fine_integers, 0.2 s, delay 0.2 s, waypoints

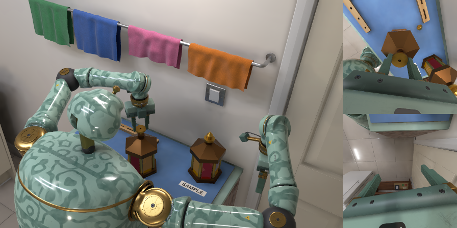R 410 -434 274, 0 -1 -100, 98 20 0, 110. L 440 80 236, 0 -1 -100, 75 -66 1, 40. Base. Camera -446 -561 1119, 70 39 -60, 52 -86 4
41027,-43425,27353,19835,24295,-91,11000,44022,8017,23616,28579,12842,10,3991,0,0,0

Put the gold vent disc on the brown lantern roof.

41014,-43353,27336,19836,24296,-91,11000,44140,7968,22452,28579,12842,12,3301,25,23,10
